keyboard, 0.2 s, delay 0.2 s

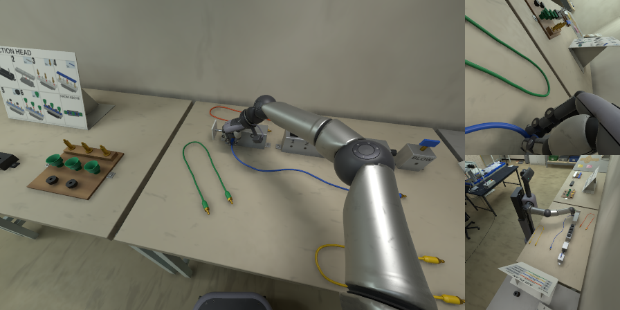R -6 485 488, -3 99 10, -97 -5 22, 5, tips 14 26 106, 21 41 105, 6 47 107, -8 36 47. Base. Head 0 49. Camera 1384, 0 75 66, 100 0 0

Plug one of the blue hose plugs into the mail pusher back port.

> d1 r1 w1 x2 thumb -3 -30 10 index 4 22 4 middle 2 23 7 ring 0 -1 5
